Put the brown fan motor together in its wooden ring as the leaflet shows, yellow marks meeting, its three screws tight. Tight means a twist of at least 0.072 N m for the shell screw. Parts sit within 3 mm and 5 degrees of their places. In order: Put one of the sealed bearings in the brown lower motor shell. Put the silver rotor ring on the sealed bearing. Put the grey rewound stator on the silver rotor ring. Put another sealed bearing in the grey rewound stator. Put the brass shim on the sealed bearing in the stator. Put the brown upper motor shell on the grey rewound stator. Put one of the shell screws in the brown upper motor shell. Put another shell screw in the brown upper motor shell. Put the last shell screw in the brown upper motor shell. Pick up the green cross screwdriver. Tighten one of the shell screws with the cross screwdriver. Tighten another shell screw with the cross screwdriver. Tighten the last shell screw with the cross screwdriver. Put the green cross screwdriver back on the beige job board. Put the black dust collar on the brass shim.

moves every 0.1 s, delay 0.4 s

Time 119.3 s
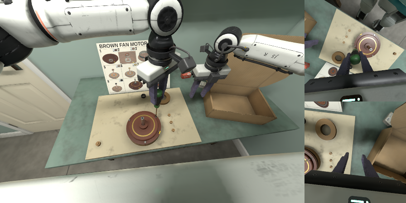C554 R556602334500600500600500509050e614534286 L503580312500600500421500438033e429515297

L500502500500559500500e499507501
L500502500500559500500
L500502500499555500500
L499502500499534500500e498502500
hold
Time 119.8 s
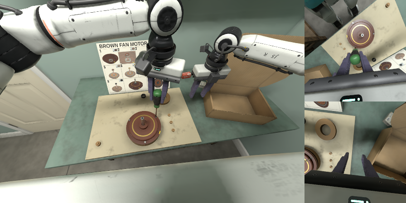C554 R556602334500600500600500509050e614534286 L503580312500600500415500553033e429520298

L500502500500502500500
L500502500
L500502500500500500500
L499498500500494500500
L500495500499485500500
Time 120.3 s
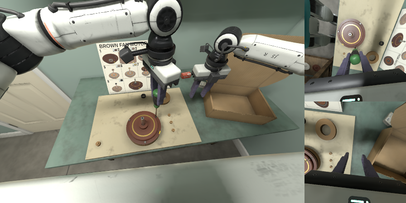C554 R556602334500600500600500509050e614534286 L503580312500600500453500588033e429521298

L500495500499467500500
L500497500500451500500
L500499501501445500500e500493499
L500500501501444500500
L500500500500443500500e499491498
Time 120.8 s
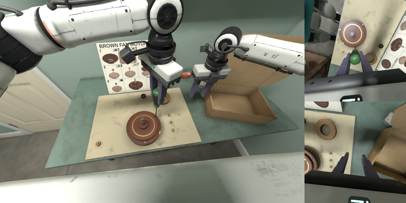C554 R556602334500600500600500509050e614534286 L503579312500600499431500572033e429520298

L500500500500443500500
L500499500500444500500
L499500500500444500500e500491498
L499500500500443501500
L500499500500443500500
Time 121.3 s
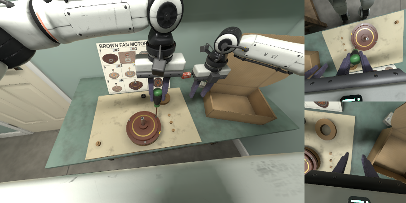C554 R556602334500600500600500509050e614534286 L503579312500600500401500484033e429517297

L500500500500443500500e500492498
L500500500500443500500
L500500500500444500500e501490497
L500500500500444500500
L499499500500443500500
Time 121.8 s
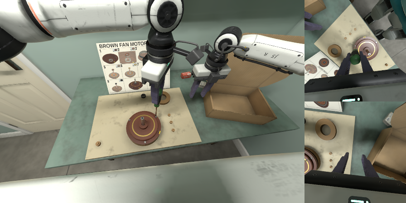C555 R556602334500600500600500509050e614534286 L502579312500600500479500402033e429512296

L500499500500443500500e501488496
L500500499500443500500
L500500499500443500500
L500500500500444500500e502487495
L500499500500444500500
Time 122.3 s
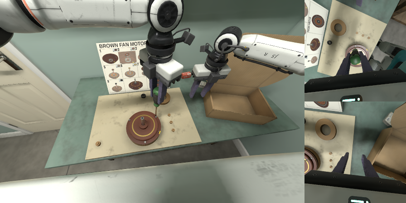C555 R556602334500600500600500509050e614534286 L502579312500600500569500428033e429508295

L500499500500443500500
L500500500500447500500e503487494
L500503500500468500500
L500505500500489500500
L500506500500500500500
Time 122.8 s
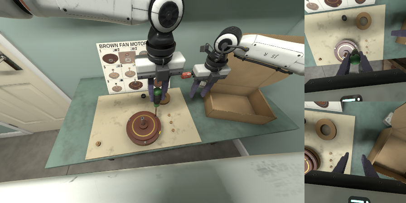C554 R556602334500600500600500509050e614534286 L502579312499600500596501528033e431501293

L500504499500504500500
L500504499500509500500
L500504500500516500500
L499504500500527500500
L499503500500538500500
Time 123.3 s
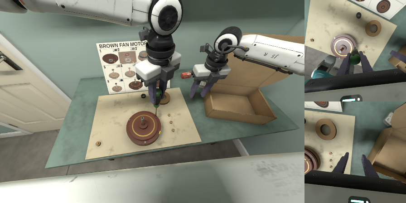C554 R556602334500600500600500509050e614534286 L502580312500600500578500562033e432498291

L499503500499549500500e498511505
L499503501499556500500
L500503500500558500500
L500503500500558500500e499512504
L500503500500559500500
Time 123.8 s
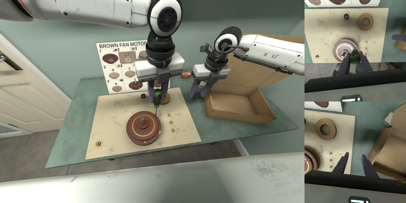C554 R556602334500600500600500509050e614534286 L502581312500600500600500507033e430502293

L500503500500559500500
L500503500500559500500e500512504
L500503501499559500500
L500503501500559500500e499510503
L500503500500559500500
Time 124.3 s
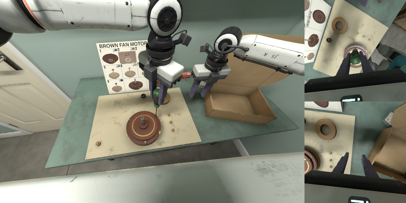C554 R556602334500600500600500509050e614534286 L502580312500600500560500420033e430507295

L500503500500559500500
L500503500500559500500e499509502
L499503500500559499500
L499503500500559499500
L500503500500559500500e500507501
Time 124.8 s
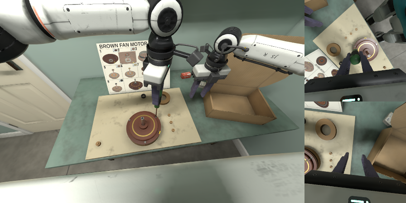C554 R556602334500600500600500509050e614534286 L503581312500600500455500411033e429513297

L500503500500558500500
L500503500500559500500
L500502500500559500500e499506501
L500502500499559500500
L500502500499555500500
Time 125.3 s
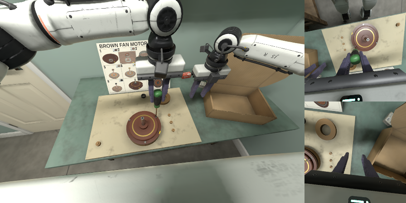C554 R556602334500600500600500509050e614534286 L503580312500600500401500511033e429518298

L500502500500534500500
L499502500500512500500
hold
hold
L500498500500494500500
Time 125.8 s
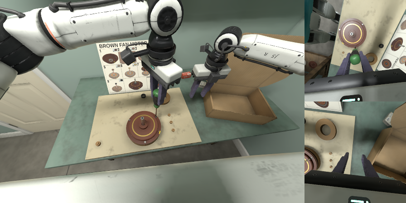C554 R556602334500600500600500509050e614534286 L503580312500600500451500587033e429521298

L500495500500484500500e500493499
L500495500500467500500e501492499
L500498500500452500500e500493499
L500499500500445500500
L500499501500443500500
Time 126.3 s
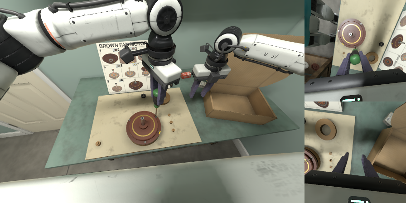C555 R556602334500600500600500509050e614534286 L503580312500600500447500585033e429521298

L500500501500443500500e500491498
L500500500500444500500
L500499500500444500500
L499500500500443501500e500492498
L499500500500443501500
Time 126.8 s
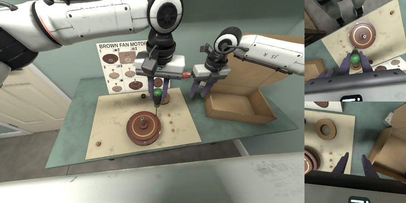C554 R556602334500600500600500509050e614534286 L503579312500600500400500495033e429516297

L500500500500443500500e500491498
L500499500500443500500
L500499500500444500500e501490497
L500500500500444500500
L500500499500443500500
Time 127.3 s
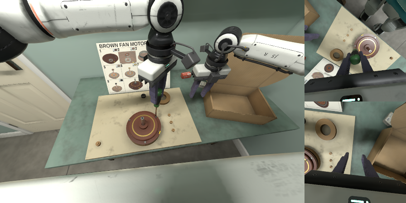C554 R556602334500600500600500509050e614534286 L502579312500600500448500414033e429513297

L500500500500443500500e502487496
L500500500500443500500
L500499500500443500500
L499500499500444500500e502489496
L500500499500444500500
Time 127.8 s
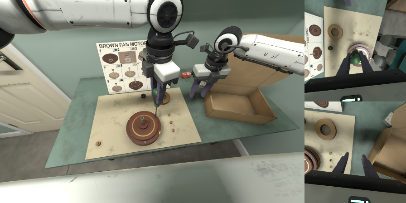C555 R556602334500600500600500509050e614534286 L502579312500600500561500421033e430506295

L500499500500443500500e504486494
L500499500500443500500
L500500500500447500500
L500503499500468500500
L500506500e502497499
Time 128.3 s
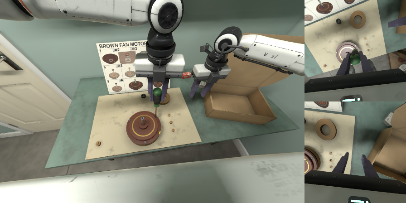C554 R556602334500600500600500509050e614534286 L502579312500600500598500517033e431500292

L500505500500500500500
L499504500500504500500
L499504500500509500500
L499504500499515500500
L500504500499527500500
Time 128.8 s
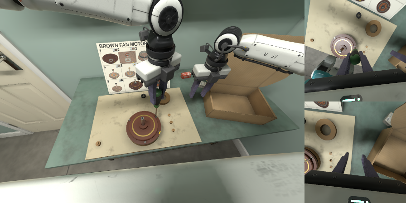C554 R556602334500600500600500509050e614534286 L502580312500600500578500562033e432496291

L500503500500538500500
L500503500500548500500e498511505
L499503500500555500500
L499503500500557500500
L500503501499557500500e498514505
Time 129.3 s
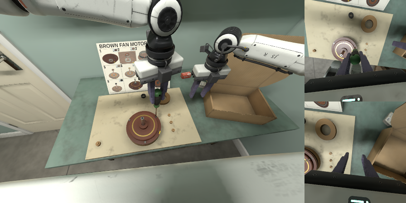C554 R556602334500600500600500509050e614534286 L502581312500600500594500534033e431499292

L500503501499557500500
L500503500500558500500e499512504
L500503500500558500500
L499503500500554500500
L499503500500533500500
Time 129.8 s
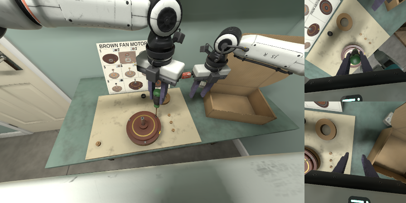C554 R556602334500600500600500509050e614534286 L502581312500600500578500437033e430505294

L499503501500512500500
Le501499500
hold
L500503500
L500503500500504500500
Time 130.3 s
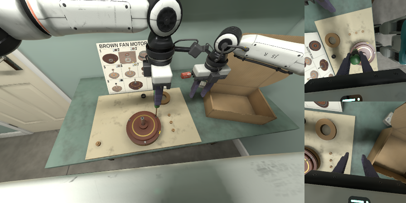C554 R556602334500600500600500509050e614534286 L502581312500600500506500400033e429511296

L500503500500517500500
L500503500500531500500
L500503500500538500500e500507502
L500503500500537500500
L500503500500523500500
